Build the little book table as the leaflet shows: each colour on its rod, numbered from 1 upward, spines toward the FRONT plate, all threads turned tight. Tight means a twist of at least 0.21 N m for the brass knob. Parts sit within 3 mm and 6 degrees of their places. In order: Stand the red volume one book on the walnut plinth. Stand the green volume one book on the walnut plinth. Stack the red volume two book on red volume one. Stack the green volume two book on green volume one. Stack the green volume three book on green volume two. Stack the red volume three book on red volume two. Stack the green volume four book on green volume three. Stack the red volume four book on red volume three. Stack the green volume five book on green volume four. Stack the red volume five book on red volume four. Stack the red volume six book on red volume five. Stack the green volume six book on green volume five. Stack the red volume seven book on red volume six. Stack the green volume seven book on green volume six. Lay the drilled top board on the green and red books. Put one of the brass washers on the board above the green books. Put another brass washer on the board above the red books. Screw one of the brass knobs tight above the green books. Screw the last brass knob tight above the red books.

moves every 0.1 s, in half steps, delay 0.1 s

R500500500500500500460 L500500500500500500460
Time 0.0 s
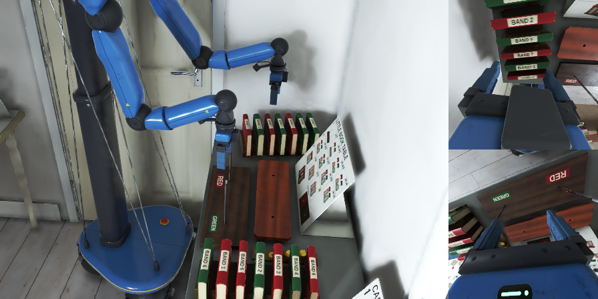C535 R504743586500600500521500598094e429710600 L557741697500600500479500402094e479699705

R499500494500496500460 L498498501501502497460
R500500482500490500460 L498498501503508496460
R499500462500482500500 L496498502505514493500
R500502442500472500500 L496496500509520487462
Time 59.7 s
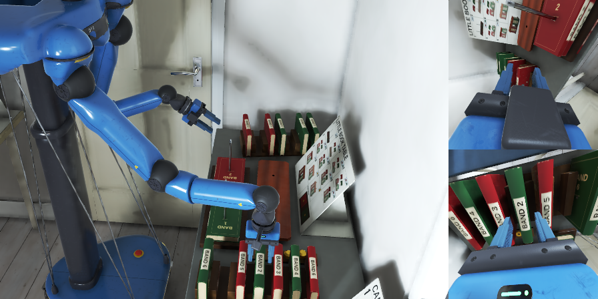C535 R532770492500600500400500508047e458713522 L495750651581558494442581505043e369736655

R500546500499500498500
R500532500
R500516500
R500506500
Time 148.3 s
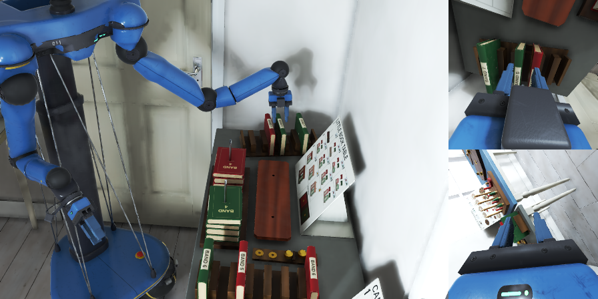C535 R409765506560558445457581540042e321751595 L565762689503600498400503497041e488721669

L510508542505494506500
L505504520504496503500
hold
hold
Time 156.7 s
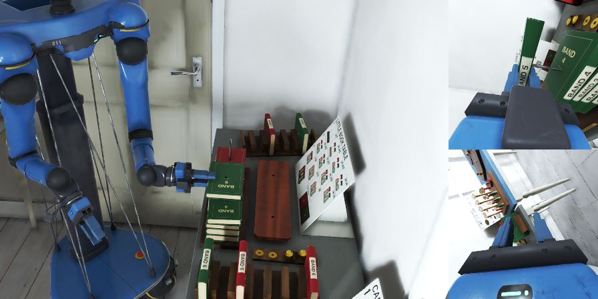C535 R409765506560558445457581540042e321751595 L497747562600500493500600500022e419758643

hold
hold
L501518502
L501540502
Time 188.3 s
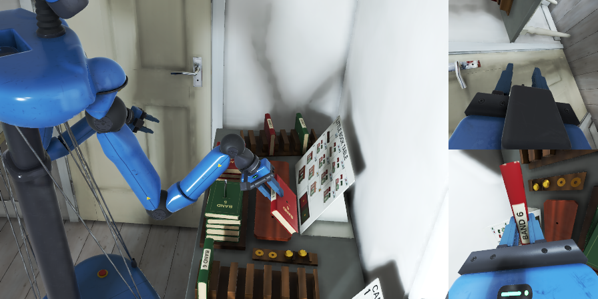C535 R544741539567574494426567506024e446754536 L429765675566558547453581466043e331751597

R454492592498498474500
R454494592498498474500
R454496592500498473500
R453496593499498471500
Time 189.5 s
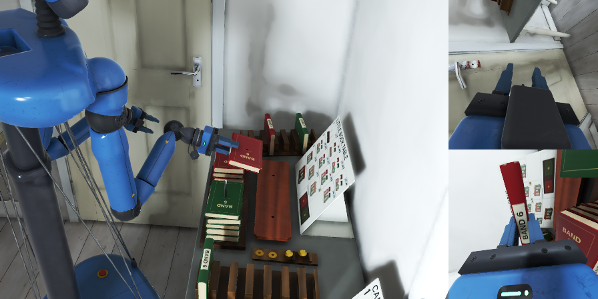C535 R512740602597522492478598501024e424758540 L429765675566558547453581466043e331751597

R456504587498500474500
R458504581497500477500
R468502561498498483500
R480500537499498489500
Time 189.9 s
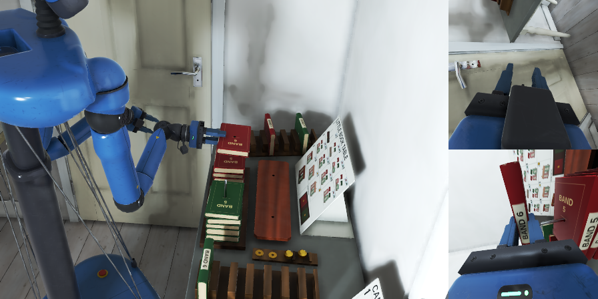C535 R502741621600504492496600500024e424756550 L429765675566558547453581466043e331751597

R492500515499500494500
hold
hold
hold
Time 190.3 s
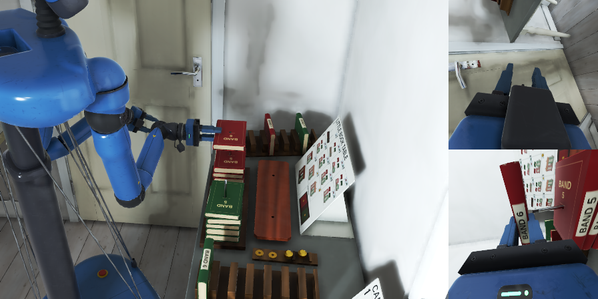C535 R501741624600500493499600500024e425756552 L429765675566558547453581466043e331751597

hold
hold
R499496498
hold
R499498498501500497500
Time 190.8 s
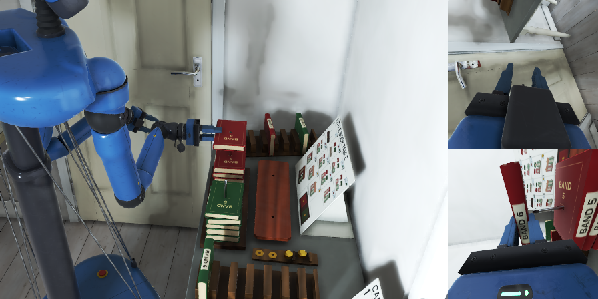C535 R501741624600501493499600499024e425756551 L429765675566558547453581466043e331751597

hold
hold
hold
R499500503
R501504506
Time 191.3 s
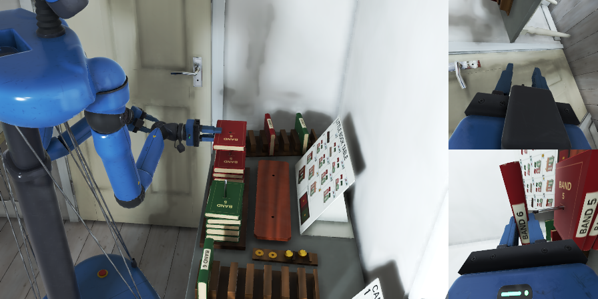C535 R501741624600500493500600500024e425756551 L429765675566558547453581466043e331751597

R502508504
R501508502
R500510500
R499512498
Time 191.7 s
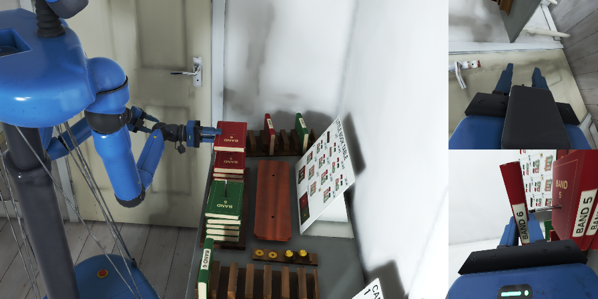C535 R501744625600500493500600500024e425756552 L429765675566558547453581466043e331751597

R499514498
R498514501
R498508501
hold
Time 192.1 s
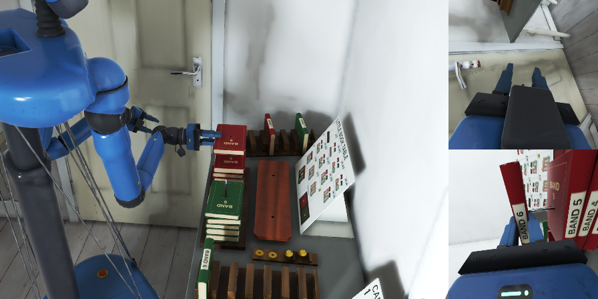C535 R501747624600500493500600500024e425756551 L429765675566558547453581466043e331751597

hold
R499520498
R499542498
R499546498
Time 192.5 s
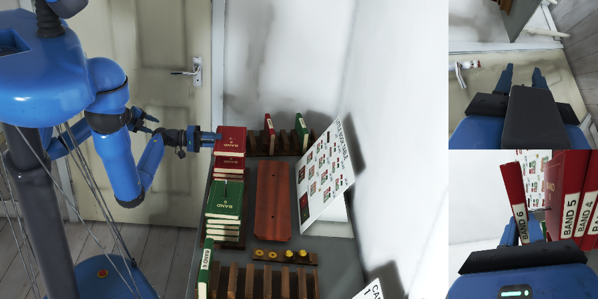C535 R501752624600500493500600500024e424756551 L429765675566558547453581466043e331751597

R498532501500500500510
R498516501500500500506
hold
hold
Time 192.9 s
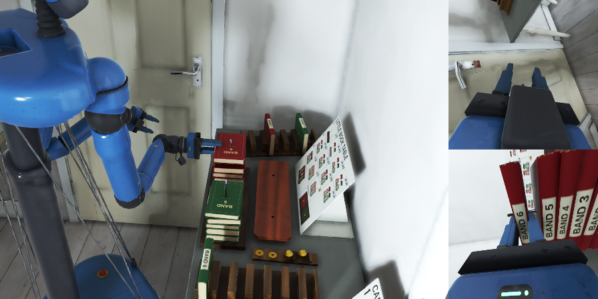C535 R501757624600500493500600500032e424756551 L429765675566558547453581466043e331751597

hold
R497500499
R494498501
R482500500
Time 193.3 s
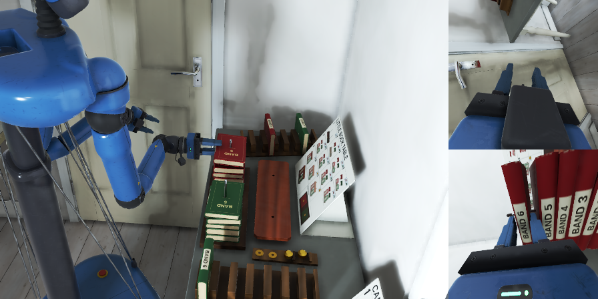C535 R501757624600500493500600500030e424756551 L429765675566558547453581466043e331751597

R471500501
R469502500
R470502502
R474498502
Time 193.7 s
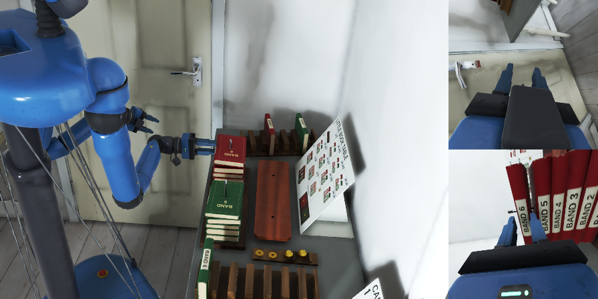C535 R494757625600500493500600500030e423756550 L429765675566558547453581466043e331751597

R478492500499500503515
R484480490496498506500
R491466482493494513500
R511458472490490521500
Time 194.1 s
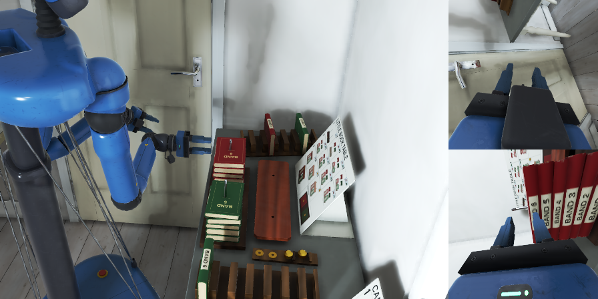C535 R491753623600505495495600497045e422757547 L429765675566558547453581466043e331751597

R529452463488488526500
R538454459487486529500
R539458458488484530500
R543462461488484530500
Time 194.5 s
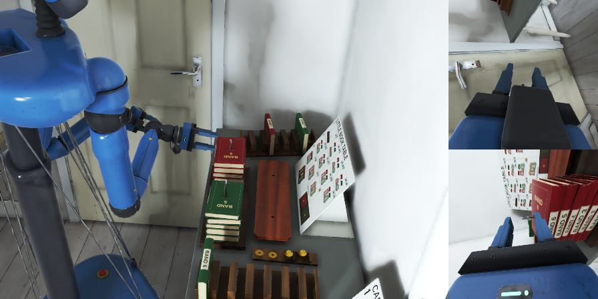C535 R499742613595530506471595485045e422758540 L429765675566558547453581466043e331751597

R544468462486486530500
R545474464486486530500
R547480465486486530500
R550484466487484529500
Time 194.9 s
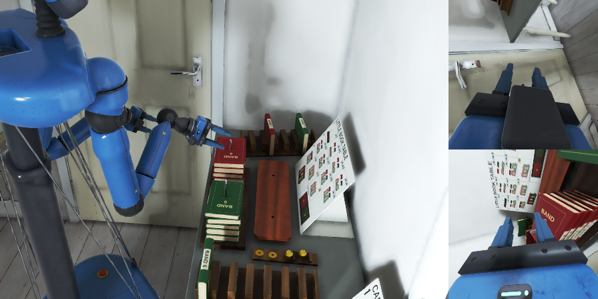C535 R508737606586549511455585473045e427757544 L429765675566558547453581466043e331751597

R551490468488484530500
R554496469487486531500
R555502471486486530500
R555508472486486530500
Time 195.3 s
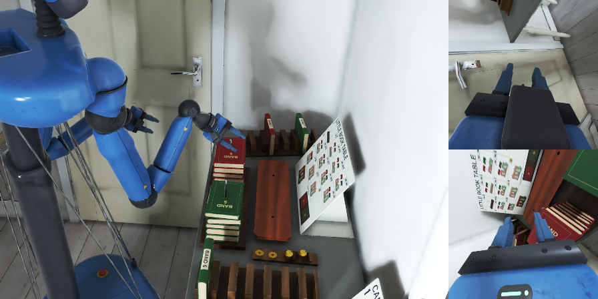C535 R520736599571569515441569459045e440754552 L429765675566558547453581466043e331751597

R558510473487486531500
R561514474487484531500
R563520473486484530500
R565526474487486529500
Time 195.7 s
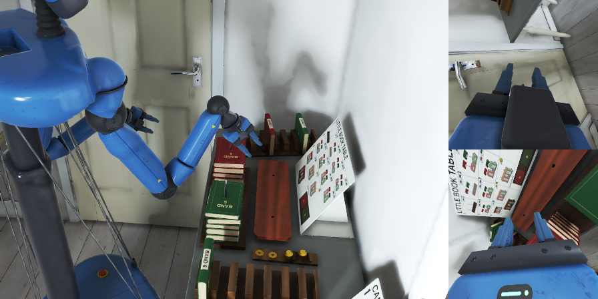C535 R534740593551585514433549445045e457747555 L429765675566558547453581466043e331751597

R566532476488486530500
R567536478487486531500
R569540481487486529500
R572546482487486529500
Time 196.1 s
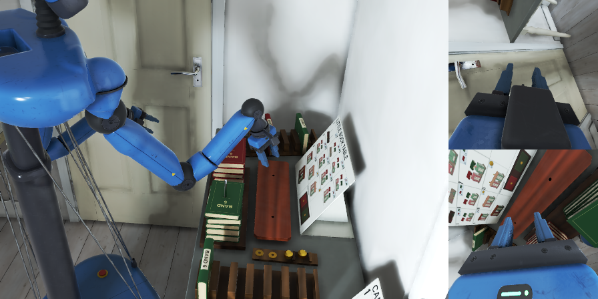C535 R551750588524597509431524432045e473737556 L429765675566558547453581466043e331751597

R572550484487484529500
R567546487489486523500
R559544488490490521500
R547536492491492518500
